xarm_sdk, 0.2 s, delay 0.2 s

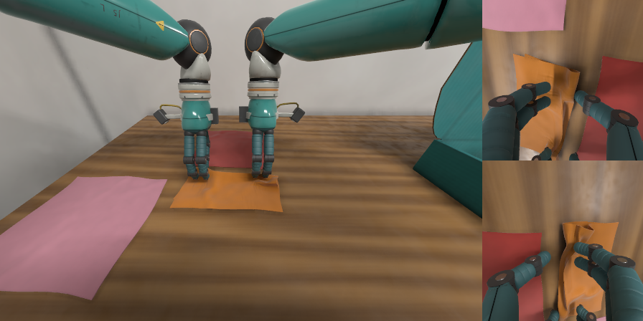R 492 -43 831, -21 0 -98, -98 0 21, 32, tips 0 -25 145, 12 23 146, -12 24 147. L 489 87 828, -22 0 -98, 98 0 -22, 33, tips 0 25 145, 12 -24 146, -12 -24 146. Base. Head 0 35. Camera 196 0 1055, 82 0 -57, 0 -100 0
right.set_servo_cartesian([492.1, -42.9, 830.7, 167.8, 0.0, -90.2])
right.set_gripper_position(215)
right.move_thumb(0.0, -25.3, 145.2)
right.move_index(11.5, 23.4, 146.4)
right.move_middle(-11.5, 24.0, 146.5)
left.set_servo_cartesian([488.9, 87.3, 828.3, -167.3, 0.0, 90.1])
left.set_gripper_position(220)
left.move_thumb(0.0, 25.5, 145.2)
left.move_index(11.5, -24.3, 146.0)
left.move_middle(-11.5, -24.2, 146.5)
base.move(0.0, 0.0, 0.0)
head.move(-0.1, 35.0)

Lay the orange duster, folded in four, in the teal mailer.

right.set_servo_cartesian([493.2, -43.4, 851.1, 175.5, 0.0, -90.6])
right.set_gripper_position(218)
right.move_thumb(0.0, -25.7, 145.3)
right.move_index(11.5, 23.6, 146.4)
right.move_middle(-11.5, 25.0, 146.5)
left.set_servo_cartesian([499.2, 87.6, 847.8, -174.8, 0.1, 90.1])
left.move_thumb(0.0, 26.2, 144.9)
left.move_index(11.5, -24.2, 146.1)
left.move_middle(-11.5, -24.7, 146.4)
base.move(0.0, -0.2, 0.0)
